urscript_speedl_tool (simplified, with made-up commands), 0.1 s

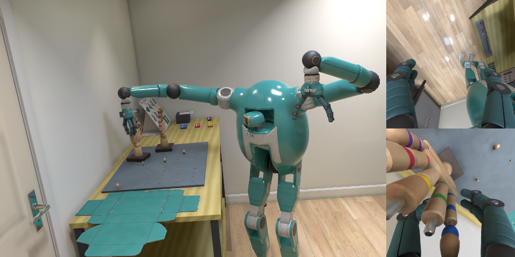R -428 518 1986, -1 100 -3, 62 -2 -78, 38, tips 0 -28 146, 12 27 147, -12 27 147. L 453 382 1411, 0 100 0, -83 0 56, 126, tips 0 75 145, 12 -74 147, -12 -74 147. Base. Camera 1560, -3 26 97, 99 11 0

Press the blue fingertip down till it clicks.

right: speedl(in_tool([-0.001, -0.002, 0.033, 0.00, 0.00, 0.00]), a=5)
right: rq_move(179)
right: set_thumb([0.000, 0.000, 0.000])
right: set_index([0.000, 0.000, 0.000])
right: set_middle([0.000, 0.000, 0.000])
left: speedl(in_tool([0.000, 0.000, 0.000, 0.00, 0.00, 0.00]), a=5)
left: rq_move(0)
left: set_thumb([0.000, 0.000, 0.000])
left: set_index([0.000, 0.000, 0.000])
left: set_middle([0.000, 0.000, 0.000])
set_base([0.000, 0.000, 0.00])
